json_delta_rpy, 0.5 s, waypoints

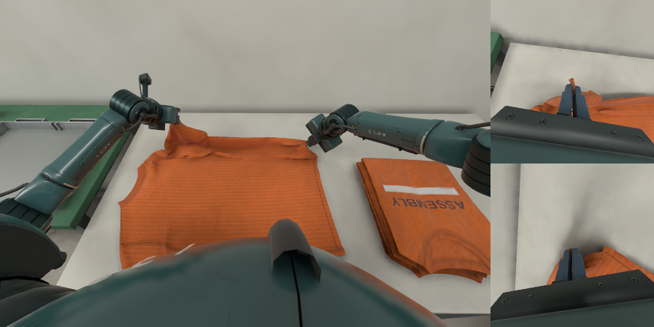R 671 -129 866, 46 18 -87, -60 -66 -45, 4. L 600 339 965, 73 -1 -69, -1 -100 1, 4. Base. Head 10 50. Camera 105 13 1379, 63 11 -77, 17 -98 0

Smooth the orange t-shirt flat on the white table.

{"right": {"position": {"x": -41.9, "y": -7.1, "z": -0.3}, "rotation": {"roll": 0.0, "pitch": 0.2, "yaw": 0.1}, "grip": 0.01}, "left": {"position": {"x": -83.0, "y": -13.9, "z": -11.8}, "rotation": {"roll": 0.0, "pitch": -1.8, "yaw": -4.5}, "grip": 0.05}, "base": {"forward": -0.1, "left": 0.0, "turn_left": 0.0}}
